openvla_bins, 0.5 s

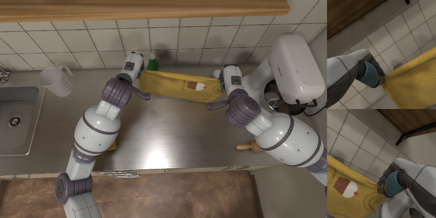R 261 -129 795, 7 -9 99, 12 -99 -10, 0, tips 21 45 154, 29 65 155, 6 65 155. L -105 -182 818, 6 -8 99, -13 99 9, 0, tips 21 -46 154, 28 -64 155, 7 -60 154. Camera 941, 0 -41 -91

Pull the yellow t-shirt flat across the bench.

123 164 138 122 129 132 0 128 128 128 128 128 128 128 128 128 124 155 142 122 130 132 0 128 128 128 128 128 128 128 128 128
